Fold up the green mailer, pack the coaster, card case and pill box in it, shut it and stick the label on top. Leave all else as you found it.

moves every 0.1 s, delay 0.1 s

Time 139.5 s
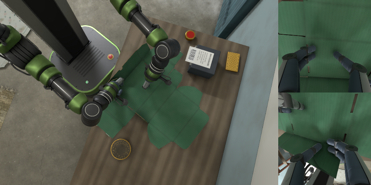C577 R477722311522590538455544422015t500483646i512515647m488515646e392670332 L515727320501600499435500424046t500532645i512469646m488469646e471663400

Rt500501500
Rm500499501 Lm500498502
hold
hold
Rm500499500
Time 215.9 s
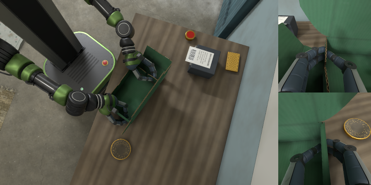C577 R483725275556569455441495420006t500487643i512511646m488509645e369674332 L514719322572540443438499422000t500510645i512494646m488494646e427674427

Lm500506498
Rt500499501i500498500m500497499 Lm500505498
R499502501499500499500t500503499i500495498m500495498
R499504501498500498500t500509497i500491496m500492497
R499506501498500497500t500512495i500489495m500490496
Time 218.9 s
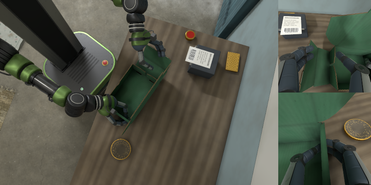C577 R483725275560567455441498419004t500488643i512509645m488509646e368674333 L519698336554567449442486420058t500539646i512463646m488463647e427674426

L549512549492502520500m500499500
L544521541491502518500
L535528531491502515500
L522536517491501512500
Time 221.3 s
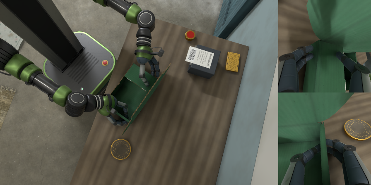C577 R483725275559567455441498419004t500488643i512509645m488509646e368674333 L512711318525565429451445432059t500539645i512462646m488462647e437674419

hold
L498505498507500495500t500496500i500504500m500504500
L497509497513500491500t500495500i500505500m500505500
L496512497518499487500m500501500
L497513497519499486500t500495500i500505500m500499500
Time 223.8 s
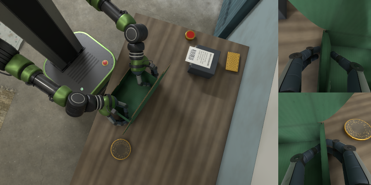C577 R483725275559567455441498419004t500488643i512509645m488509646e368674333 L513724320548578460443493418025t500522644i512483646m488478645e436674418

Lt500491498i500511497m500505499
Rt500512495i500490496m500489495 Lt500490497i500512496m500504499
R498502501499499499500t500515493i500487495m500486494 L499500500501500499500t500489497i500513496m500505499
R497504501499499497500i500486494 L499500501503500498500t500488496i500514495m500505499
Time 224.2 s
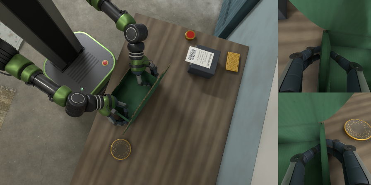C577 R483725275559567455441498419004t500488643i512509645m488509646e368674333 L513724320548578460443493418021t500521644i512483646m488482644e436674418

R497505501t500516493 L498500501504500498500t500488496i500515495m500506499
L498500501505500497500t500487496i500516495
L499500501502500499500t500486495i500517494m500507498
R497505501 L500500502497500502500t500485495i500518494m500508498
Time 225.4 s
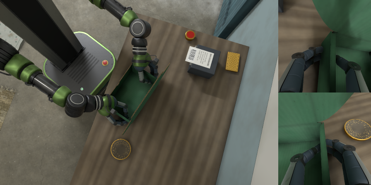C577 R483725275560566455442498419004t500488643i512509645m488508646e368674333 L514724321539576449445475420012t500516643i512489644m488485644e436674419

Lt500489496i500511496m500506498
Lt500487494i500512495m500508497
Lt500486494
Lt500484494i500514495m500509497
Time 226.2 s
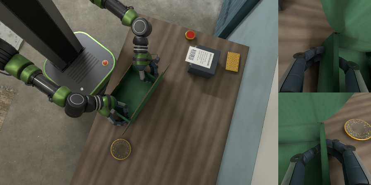C577 R483725275560566456442498419004t500488643i512509645m488508646e368674333 L514723321538576446446471421007t500513643i512491645m488487643e436674419

R498505502 L497500498506501496500t500498499i500502499m500501499
L496501497512501492500t500501500i500498500m500498500
L496502496516500489500t500503500i500497500m500497500
L496502496516500489500
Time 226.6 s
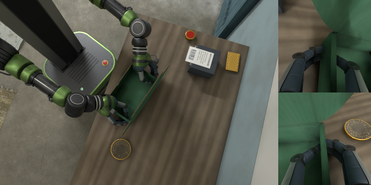C577 R483725275560566455442498419004t500488643i512509645m488509646e368674333 L514724321541577452444480420010t500514643i512488645m488485644e436674419

L497500497511500492500t500502500
hold
Li500503499
hold
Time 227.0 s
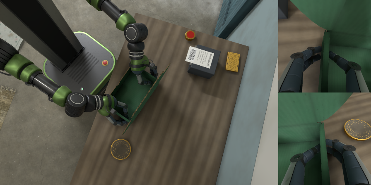C577 R483725275560566455441498419004t500488643i512509645m488509646e368674333 L513724320548579461443494418015t500516643i512485646m488484644e436674418

Li500504498
Li500505498
L499500499t500501503i500499501m500499503
L499500499502500499500i500498501
L499500499503500498500t500500502i500498501
L499500499504500497500t500496500m500503500
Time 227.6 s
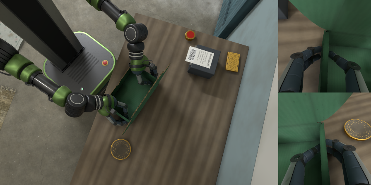C577 R483725275560566455441498419004t500488643i512509645m488509646e368674333 L513724320548579461443495418017t500517645i512484646m488482646e436674418

L499500499502500498500t500495500m500505500
L500499500498500501500t500495500
L500499501494500504500t500495500m500499500
L501499502491500506500t500495500
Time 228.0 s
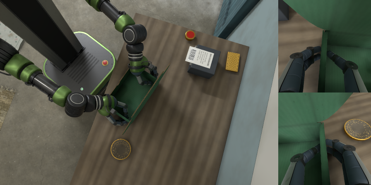C577 R483725275560566455441498419004t500488643i512509645m488509646e368674333 L513724320549579463443498418012t500513645i512483647m488484647e437674417

L501498502490500507500t500495500
L501498503489500507500t500499500m500501500
L501498503489500508500t500492496i500507498m500508498
L501498503489500508500t500485491i500513495m500514495
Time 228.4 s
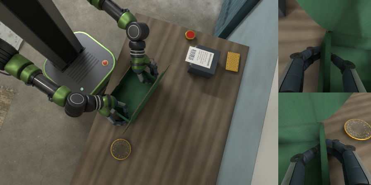C577 R483725275560566455441498419004t500488643i512509645m488509646e368674333 L513724320544578455443485419010t500509646i512483647m488482647e436674418

L501498502490500507500t500480488i500516493m500517493
L501498502493500504500i500513495
Li500511496m500517494
hold
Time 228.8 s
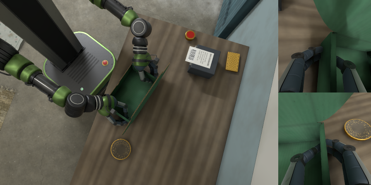C577 R483725275560566456442498419004t500488643i512509645m488508646e368674333 L514724321538576447445473421005t500508645i512488645m488485646e436674419

Lt500481490m500516494
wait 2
L500501499502499494500
L500503498506499487500t500483491i500508497m500515495
L499504498509498482500m500514495
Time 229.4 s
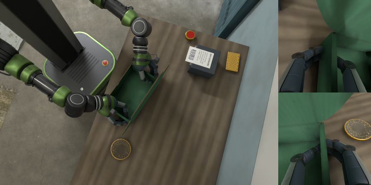C577 R483725275560566456442499419004t500488643i512509645m488508646e368674333 L514724321538575447445473421005t500508645i512489645m488485646e436674419

L499504497510498479500t500484492i500508497m500513495
L499505497510498479500m500512496
L500505497508499481500t500485493m500511496
L500506498505499485500t500486493
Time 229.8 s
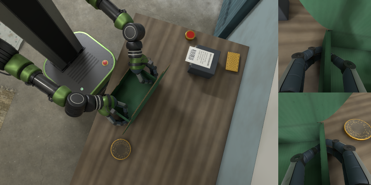C577 R483725275560566455441498419004t500488643i512509645m488509646e368674333 L514725320555571455443493418004t500508644i512487646m488486645e434674420

L500507499501500490500i500510496m500510497
L500509500498500492500t500486494
L500510500496500492500
L500512500495499490500
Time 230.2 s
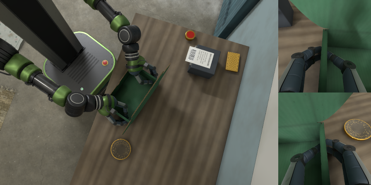C577 R483725275560566455441498419004t500488643i512509646m488509646e368674333 L514725320561567458442502419004t500508644i512486646m488487645e433674421

L500513500495499490500
L500511500496500492500
L500509499496500495500
L500506499496500498500
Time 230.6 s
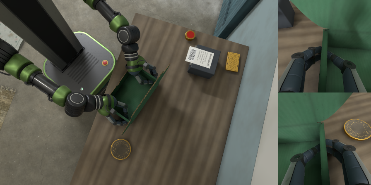C577 R483725275560566455441498419004t500488643i512509646m488509646e368674333 L514725320563566459443504418004t500509645i512487646m488488645e433674421

L500504499497500499500
L500503499498500498500
hold
hold
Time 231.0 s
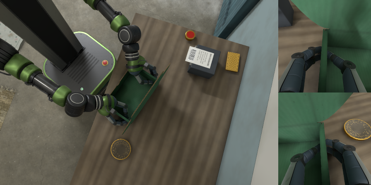C577 R483725275560566455441498419004t500488643i512509646m488509646e368674333 L514725320561568459442502418004t500508645i512487646m488488646e433675421

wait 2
Rt500512495i500490496m500490496 L501502500t500489495i500507497m500507497
R499504501t500504499i500496499m500496499 Lt500496498i500503499m500503499
R498502501t500499500i500501500m500501500 L501500500t500501500i500499500m500499500
R498499502t500498500i500502500m500502500 L499497501t500502500i500498500m500498500
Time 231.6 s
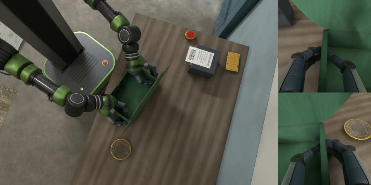C577 R483725275560566455441498419005t500487644i512509646m488509646e368674333 L514725320561567458443502418005t500509645i512486646m488487646e433674421

R493488505t500497500i500503500m500503500 L494486504t500503500i500497500m500497500
R488475508t500496500i500504500m500504500 L488474508t500504500i500496500m500496500
R482462511t500485501i500515500m500515500 L482462512t500516500i500488501m500488501
R480455512t500477501i500522500m500523500 L480456515t500523500i500480501m500480501
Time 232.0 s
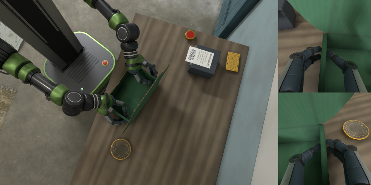C577 R481721276561566455442498419013t500483644i512513646m488513646e366675334 L512720321562566458443502418013t500513645i512483646m488483646e431675423

R477457509501501501500t500472501i500528500m500528500 L484456521499500501500t500524500i500479501m500478501
R476462501504503503500t500472500i500529500m500529500 L491459527499500503500i500486500m500486500
R473470489508506507500t500472500i500530500m500529500 L502465538499500506500
R469478478511509509500t500472500i500528500m500529500 L511471549499500509500
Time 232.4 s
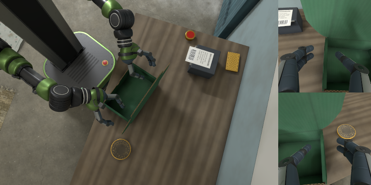C577 R474707278559567456441499420076t500451645i512544647m488544647e360674338 L508707328561567457443500418059t500538646i512462647m488463647e426674429

R466484470514511512500t500480501i500525500m500525500 L518475557499499511500
R465487465515512513500m500516499 L521478562498499512500
R467489461515512513500t500494499 L523479564498499512500
R472490458514511512500 L523480562498500511500
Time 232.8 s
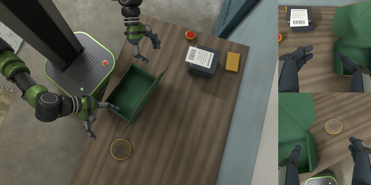C577 R463702269545580461432503427126t500427646i512573647m488573647e363674336 L513699346553573456443492418061t500540645i512461647m488462647e421674430

R483492454512510510500t500498499m500501500 L517485546499500508500
R495494450509507508500
R508496447506505506500 L504497511
R518498448504504504500
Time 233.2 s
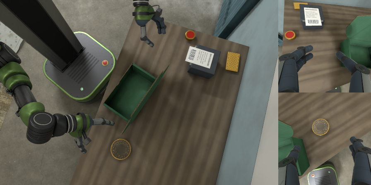C577 R458701254533589468425504434126t500425645i512574647m488574647e371674326 L518695359547576455444486418061t500540645i512461647m488462647e422674426

R524498457505505505500
R527499468507506507500
R528498482511509509500
R528499493513511511500
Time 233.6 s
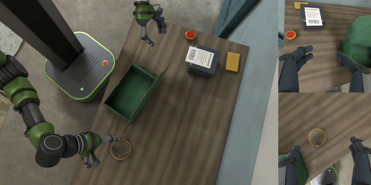C577 R465701241525593473421504439126t500425645i512574647m488574647e382669312 L518694359546577455444486418061t500540645i512461647m488462647e422674426

R528499501515512512500
R527500504515512513500
R525505505514511512500
R521514504512510510500
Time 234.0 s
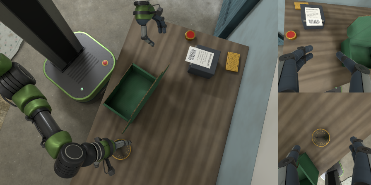C577 R474701241510599486413502450126t500425645i512574647m488574647e393662303 L518695360546577455444486418061t500540645i512461647m488462647e422674426

R514528503508507507500
R507538502
R502533502
R500520501501500500500
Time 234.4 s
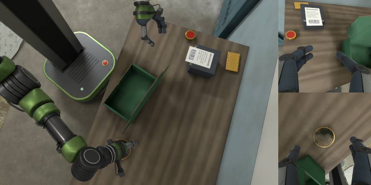C577 R478710241501600495410498457126t500425645i512574647m488574647e401657298 L518695360546577455444486418061t500540645i512461647m488462647e422674426

hold
hold
hold
hold
hold
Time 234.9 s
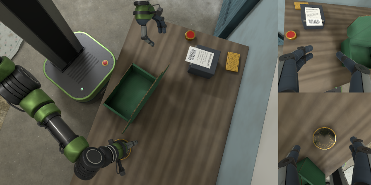C577 R479713241501600495410499457126t500425645i512574647m488574647e401657298 L518695360546577455444486418061t500540645i512461647m488462647e422674426

hold
R499498501 L499499501
R498498501 L498499501
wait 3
R500512501t500505500i500496500m500496500
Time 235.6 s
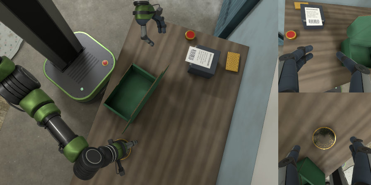C577 R478713242501600495410499457126t500425645i512574647m488574647e401657298 L518694360546577455444486418061t500540645i512461647m488462647e422674426

R500525501t500506500i500495500m500495500
R500533501m500495500
R500534501t500505500i500496499m500496499
R500528501t500505500i500496499m500496499
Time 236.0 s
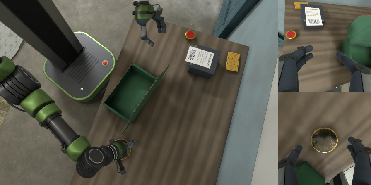C577 R479720242501600495410499457121t500431645i512569647m488568647e401657298 L518694360546577455444486418061t500540645i512461647m488462647e422674426

R499522501t500505500i500496500m500495500
R499513501t500505500i500495500m500494500
Rt500505500i500495500m500494500
Rt500505500i500495500m500495500
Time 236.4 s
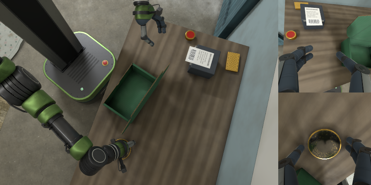C577 R479727242501600495410499457108t500437645i512563647m488562646e402656297 L518694360546577455444486418061t500540645i512461647m488462647e422674426

Rt500505500i500495500m500494500
Rt500505500i500495500m500494500
Rt500505500i500495500m500494500
Rt500505500i500495500m500494500
Rt500505500i500495500m500494500
Rt500505500i500495500m500494500
Rt500505500i500495500m500494500
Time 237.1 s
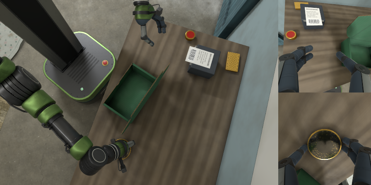C577 R479728242501600495410499457087t500447645i512553646m488550646e402656297 L518694360546577455444486418061t500540645i512461647m488462647e422674426

Rt500500501i500495500m500499500
Rt500499500i500495500
Rt500504500i500498500m500497500
Rt500510500i500497501m500494501
Rt500514500i500493501m500491501
Rt500514500i500491500m500490500
Rt500512500m500489500
hold
R499497501
R499485501
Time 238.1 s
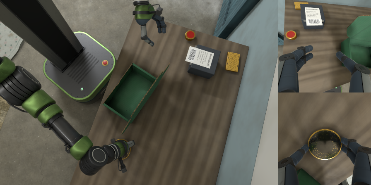C577 R479728242501600495410499457083t500450645i512549647m488549647e402656297 L518694360546577455444486418061t500540645i512461647m488462647e422674426

R499470501
R499451500
R498440500
R492438499500498500500
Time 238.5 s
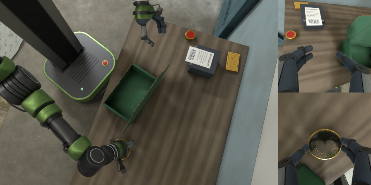C577 R479721242501600495410499457082t500450645i512549647m488549647e401657298 L518694360546577455444486418061t500540645i512461647m488462647e422674426

R484445499500494500500
R471460498500489500500
R461475499500485501500
R456488511500485501500
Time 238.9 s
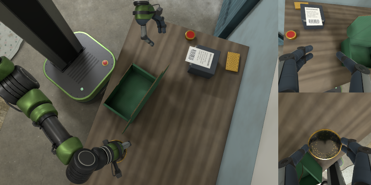C577 R475703241502600495412499452082t500450645i512549647m488549647e399658298 L518694360546577455444486418061t500540645i512461647m488462647e422674426

R457494525500488501500
R464498542500492500500
R473498553
R487499559500497500500
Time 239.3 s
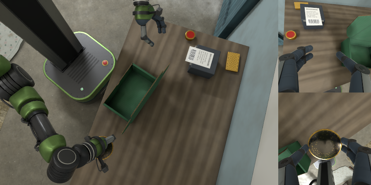C577 R462700247502600495420499440082t500450645i512549647m488549647e391664303 L518694360546577455444486418061t500540645i512461647m488462647e422674426

R501499561499497499500
R517500560498496499500
R529500559498496498500
R537500558498495498500
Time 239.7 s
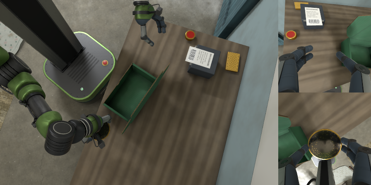C577 R460700266503600494422499437082t500450645i512549647m488549647e385669315 L518694360546577455444486418061t500540645i512461647m488462647e422674426

R541500557497495497500
R542500558497495497500
R542500557497495496500
R541502556498495497500
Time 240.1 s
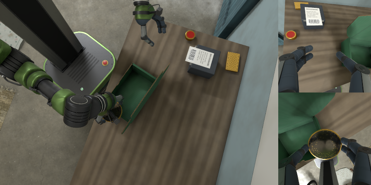C577 R473700284506599491425498433082t500450645i512549647m488549647e387670321 L518695360546577455444486418061t500540645i512461647m488462647e422674426

R538505552498495497500
R531515542500496499500
R523527531501497501500
R513539518503498503500 L499499500
